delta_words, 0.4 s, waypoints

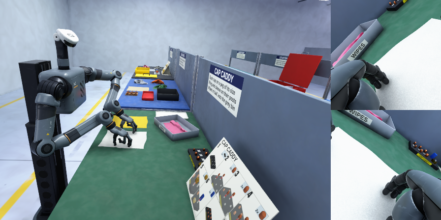R -244 649 1132, 1 100 1, 100 -1 1, 71, tips 17 4 124, 27 88 125, 6 94 125, -13 40 67. L -241 649 1330, 1 100 0, -100 1 -1, 71, tips 17 -4 124, 27 -89 124, 6 -93 124, -13 -40 67. Base. Camera 665, 2 33 94, 100 -6 0

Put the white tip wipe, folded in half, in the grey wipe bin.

R left 1 down 3 tipleft 1 close 7t500505500i500495500m500501500r500500500 L left 2 down 3 ccw 1 close 36t501475498i498515500m500517499r500500497 B500500501
